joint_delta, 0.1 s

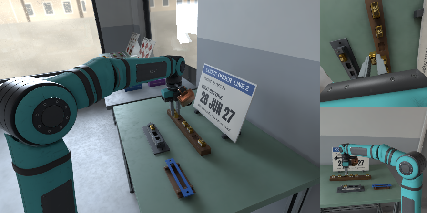R joints -45 5 95 0 79 129, 519 461 87, 0 0 -100, 99 12 0, 17. Camera 316 -306 524, 15 88 -45, 98 -21 -7

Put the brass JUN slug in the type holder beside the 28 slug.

R478440566501495521483
